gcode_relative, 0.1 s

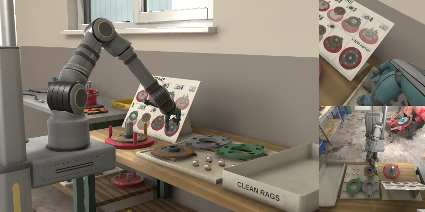R 554 60 101, 20 32 -93, 97 10 24, 29, tips 13 10 105, 13 68 106, 5 37 61. Base. Camera -529 -1175 460, 63 76 -17, 77 -63 0

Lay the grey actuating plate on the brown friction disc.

G91 G1 X7.2 Y-16.2 Z-2.8 A-2.6 B-2.3 C-1.7 S35.1
